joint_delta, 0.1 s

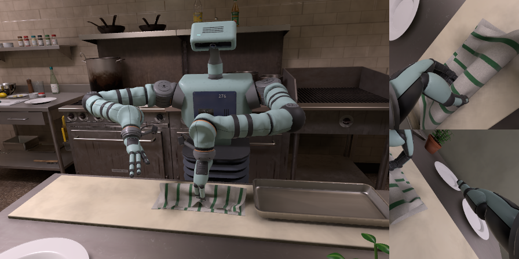R joints 64 77 -56 123 63 -61 73, 526 -204 105, 25 8 -97, 91 32 26, 24, tips 47 88 62, 22 119 84, 3 129 86. L joints 88 28 -70 82 109 -106 105, 498 -9 42, -47 0 -88, -88 0 47, 35, tips 13 -14 105, 18 -61 106, 3 -61 106. Torso joints 244. Base. Camera 1187 98 477, -93 -17 -32, -16 99 -4

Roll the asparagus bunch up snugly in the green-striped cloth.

Rt500500500i500501498m500499500 L497499499501496502500485t500496500i500505500m500502499 B500500500
